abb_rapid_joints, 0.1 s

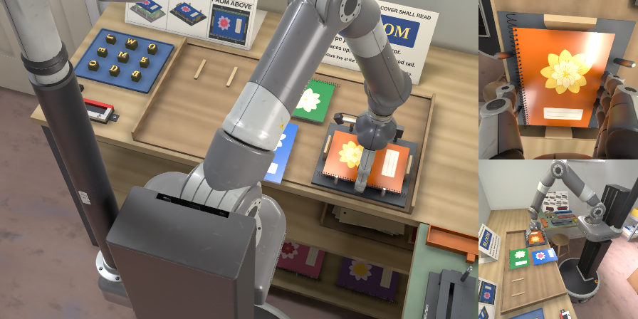R joints 16 46 -14 110 14 32 -54, 505 -233 40, 0 1 -100, 100 0 0, 150, tips 0 -88 177, 30 86 179, 0 86 179, -30 86 179. Torso joints 823. Base. Camera -468 -213 1303, 56 19 -81, 31 -95 -1
MoveAbsJ [16.5,45.7,-13.6,110.0,14.3,31.6,-54.1], vmax, fine, tool0;
g_MoveTo 149.9;
Set_thumb [0.0,-87.7,176.8];
Set_index [30.3,85.9,179.0];
Set_middle [0.0,85.6,178.5];
Set_ring [-30.3,85.7,178.8];
Set_torso [822.8];
Set_base [0.0,0.0,0.0];

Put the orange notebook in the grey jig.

MoveAbsJ [16.4,45.9,-13.6,109.8,14.2,31.7,-54.0], vmax, fine, tool0;
g_MoveTo 145.8;
Set_thumb [0.0,-88.9,176.8];
Set_index [30.3,86.9,179.0];
Set_middle [0.0,86.6,178.9];
Set_ring [-30.3,86.6,178.8];
Set_base [0.1,0.0,0.0];
